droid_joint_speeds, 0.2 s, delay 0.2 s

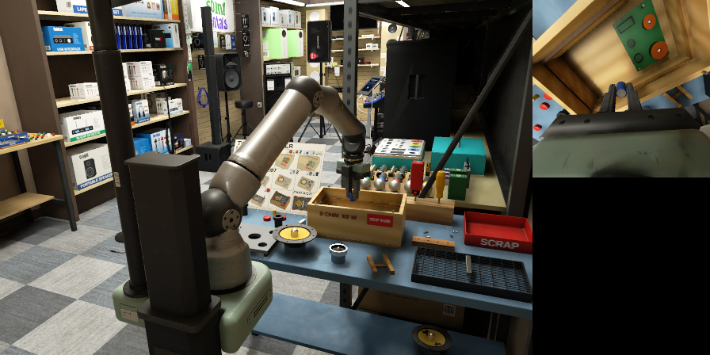R joints 24 47 12 76 -10 59 14, 637 -183 152, -1 0 -100, -42 -91 0, 19. Torso joints 548. Base. Camera -688 -463 655, 86 40 -31, 40 -91 -4

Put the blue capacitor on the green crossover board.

[0.09, 0.32, -0.02, -0.15, -0.03, -0.16, -0.22, 0.99, 0.000, 0.000, 0.000, 0.00]
